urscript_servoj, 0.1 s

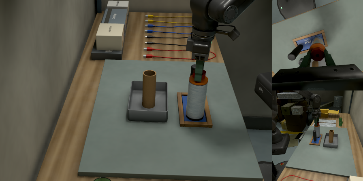R joints -16 26 97 0 57 44, 484 55 184, 1 0 -100, 46 89 0, 38. Torso joints 457. Camera 914 1024 755, -20 -83 -52, -97 23 1
servoj([-0.2853, 0.4556, 1.6887, -0.0055, 0.9914, 0.7687])
rq_move(166)
set_torso([0.457])

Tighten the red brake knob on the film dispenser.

servoj([-0.2880, 0.4571, 1.6888, -0.0064, 0.9917, 0.9375])
rq_move(188)
